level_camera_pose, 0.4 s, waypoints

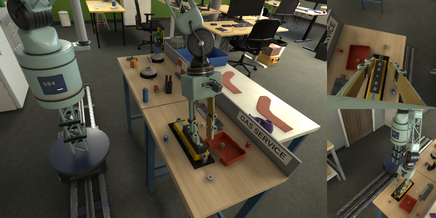R 181 512 489, 16 94 -30, -90 2 -43, 53. Camera 646, 3 62 78, 100 -5 0
R545628372516594470410502457053

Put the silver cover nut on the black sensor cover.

R551636352522593472414505449053
